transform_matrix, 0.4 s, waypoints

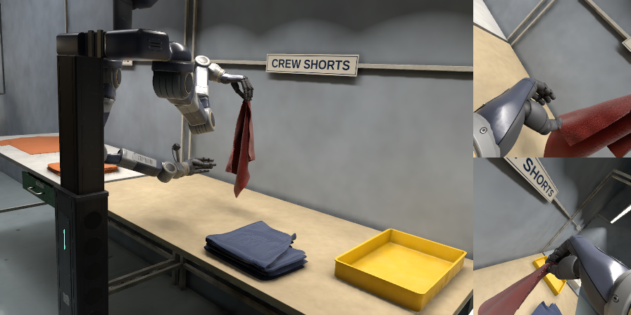R 579 -76 518, 29 -42 -86, 50 -71 50, 0, tips 14 41 125, 22 54 127, 3 52 126, -13 47 122, -28 48 109. L 510 52 221, 84 -54 -1, -54 -84 0, 42, tips 15 -18 124, 21 -75 125, 4 -75 125, -12 -76 122, -28 -77 109. Base. Camera -688 -1223 612, 71 67 -20, 69 -72 6
right matrix: 0.820 0.495 0.286 0.579 0.572 -0.707 -0.416 -0.076 -0.004 0.505 -0.863 0.518; gripper: 0.000; thumb: 0.014 0.041 0.125; index: 0.022 0.054 0.127; middle: 0.003 0.052 0.126; ring: -0.013 0.047 0.122; little: -0.028 0.048 0.109
left matrix: 0.006 -0.537 0.844 0.510 -0.001 -0.844 -0.537 0.052 1.000 0.002 -0.006 0.221; gripper: 0.042; thumb: 0.015 -0.018 0.124; index: 0.021 -0.075 0.125; middle: 0.004 -0.075 0.125; ring: -0.012 -0.076 0.122; little: -0.028 -0.077 0.109
base: 0.000 0.000 0.000

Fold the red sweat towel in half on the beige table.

right matrix: 0.821 0.495 0.286 0.579 0.572 -0.708 -0.415 -0.075 -0.003 0.504 -0.863 0.518; thumb: 0.020 0.080 0.104; index: 0.019 0.030 0.115; middle: 0.005 0.040 0.119
left matrix: 0.006 -0.536 0.844 0.510 -0.001 -0.844 -0.536 0.052 1.000 0.003 -0.006 0.221; ring: -0.012 -0.075 0.122
